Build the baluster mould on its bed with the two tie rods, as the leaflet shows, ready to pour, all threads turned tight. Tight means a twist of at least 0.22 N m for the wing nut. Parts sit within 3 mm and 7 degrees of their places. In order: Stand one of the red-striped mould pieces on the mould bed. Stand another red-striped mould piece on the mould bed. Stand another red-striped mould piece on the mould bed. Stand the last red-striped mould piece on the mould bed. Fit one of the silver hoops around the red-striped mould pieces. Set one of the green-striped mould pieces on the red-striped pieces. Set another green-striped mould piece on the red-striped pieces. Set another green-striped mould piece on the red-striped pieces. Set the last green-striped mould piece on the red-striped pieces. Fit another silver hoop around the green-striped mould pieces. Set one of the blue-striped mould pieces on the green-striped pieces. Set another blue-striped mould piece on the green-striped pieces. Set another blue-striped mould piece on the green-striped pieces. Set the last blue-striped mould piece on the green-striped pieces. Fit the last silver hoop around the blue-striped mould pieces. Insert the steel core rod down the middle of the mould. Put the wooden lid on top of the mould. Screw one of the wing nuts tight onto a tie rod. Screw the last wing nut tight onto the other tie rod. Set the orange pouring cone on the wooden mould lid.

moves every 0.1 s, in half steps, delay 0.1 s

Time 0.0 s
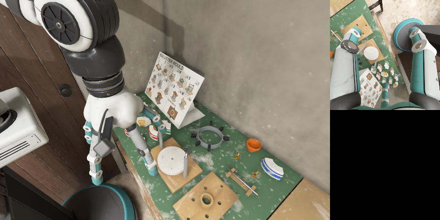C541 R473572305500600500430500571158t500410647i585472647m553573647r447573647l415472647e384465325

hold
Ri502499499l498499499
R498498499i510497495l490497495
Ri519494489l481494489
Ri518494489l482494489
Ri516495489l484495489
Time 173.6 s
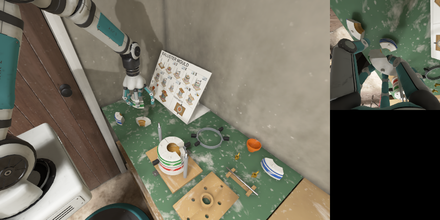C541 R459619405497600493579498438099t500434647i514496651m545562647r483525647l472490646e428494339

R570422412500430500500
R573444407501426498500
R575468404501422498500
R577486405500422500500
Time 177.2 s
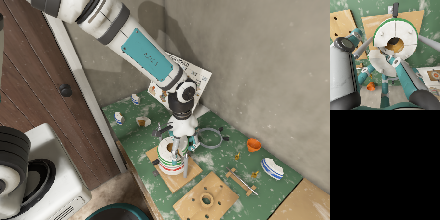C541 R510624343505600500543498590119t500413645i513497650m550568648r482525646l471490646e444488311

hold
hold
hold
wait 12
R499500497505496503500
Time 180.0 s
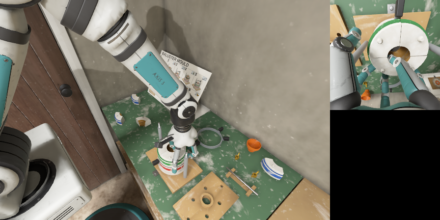C541 R509637343501600504539495592121t500411644i514497651m551570647r483525647l473490645e452493313

hold
hold
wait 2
Rt500497500i504499501m508511494r496506500l494498500
Rt500484493i505498501r492511503l488496503
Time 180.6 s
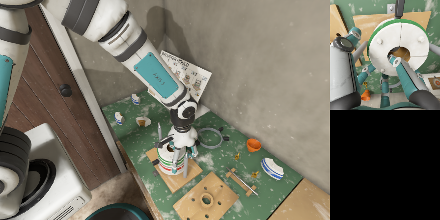C541 R509637343501600504539495592122t500410644i514497651m551570647r483525647l473490645e452493313

Rt500481490i505498501m508511494l488496503
Rt500482489i505498500m507510493r492510502l487497503
Rt500488492i505498500m506509493r491510501l487497502
Rt500492495i505498500m505508494r491510501l487497501
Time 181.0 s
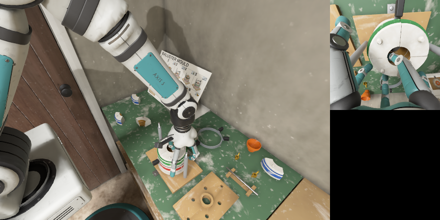C541 R509637343501600504539495592157t500390634i519495651m561584639r474537650l458486649e452493313

Rt500494496i505498500m504505495r492510500l487496501
Rt500495496i505498500r493509499l487496500
Rt500494496m501501499r494508499l488496499
Rt500495496i502499499r494508499l490497499
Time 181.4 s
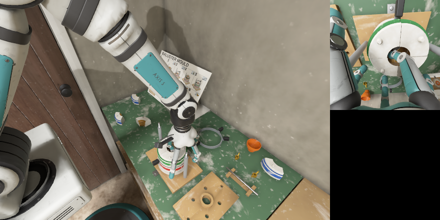C541 R509637343501600504539495592158t500381628i525492651m566590634r465549650l443481650e452493313

Rt500496496i500499499r494508498l490497498
Rt500499499i499500498r495507498l491497498
Rt500501501i498500498r495507498l493498498
R496490499t500503502i497501498r497504498
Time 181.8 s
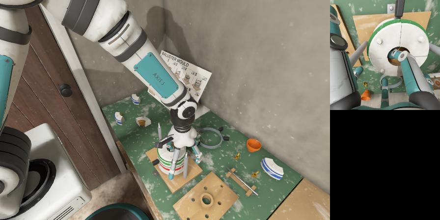C541 R509637343501600504539495592158t500377624i525492650m566591634r458558648l431477648e452493313

R491480499i497501498
R484464499t500502501
R480454501500502500500t500502501
R489458505500506500500t500502501i499500499
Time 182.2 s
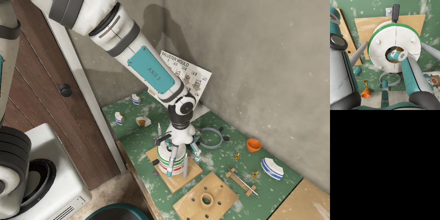C541 R507632343501600504539495592158t500380627i522493647m566591634r456561647l429477647e449491312

R504468512500512500500
R533468529499530502500
R559464546499548502500
R579478562499562502500
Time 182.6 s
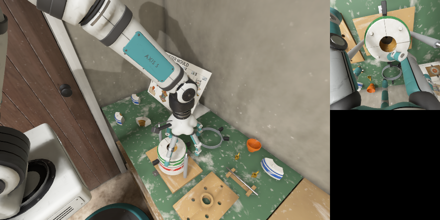C541 R510624348502600504554496584158t500382628i521493647m566591634r456561646l428477647e445489311

R588498570497572501500
R591524572498576503500
R590544571499574502500
R584568565500568500500
